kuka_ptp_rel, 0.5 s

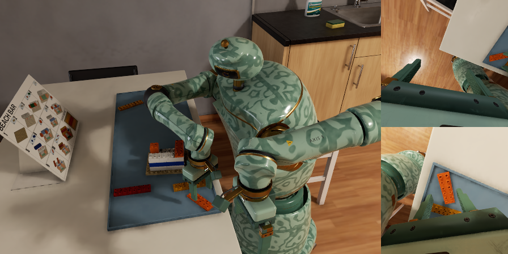R joints 121 -16 -88 92 -117 109 -44, 379 156 56, -1 -1 -100, 89 46 -1, 58. L joints 53 141 -23 126 163 -94 35, 352 433 194, 0 0 -100, 0 -100 0, 110. Torso joints 98. Base. Camera 590 838 792, -22 -80 -56, -95 29 -5

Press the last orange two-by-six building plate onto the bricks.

R: PTP_REL {A1 -3.25, A2 0.16, A3 -3.13, A4 -0.11, A5 -2.00, A6 -3.34, A7 1.58}
R: GRIP(51.7)
